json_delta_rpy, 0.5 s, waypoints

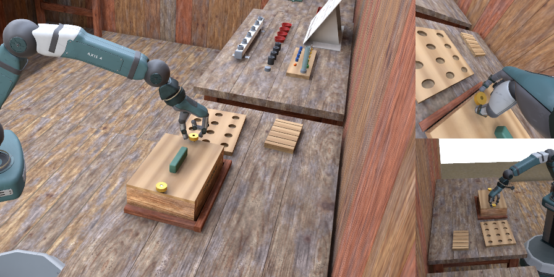R 651 -191 107, 0 0 -100, 94 -33 0, 19, tips 9 23 125, 22 68 126, 6 44 70. Base. Camera 197 -1298 858, 35 77 -54, 92 -38 6

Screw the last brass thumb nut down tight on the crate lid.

{"arm": {"position": {"x": 0.0, "y": -0.1, "z": 0.0}, "grip": 0.00, "thumb": {"thumb_x": -3.2, "thumb_y": 15.7, "thumb_z": -1.2}, "index": {"index_x": 3.9, "index_y": -16.9, "index_z": -2.8}, "middle": {"middle_x": 0.0, "middle_y": 0.0, "middle_z": -0.7}}}
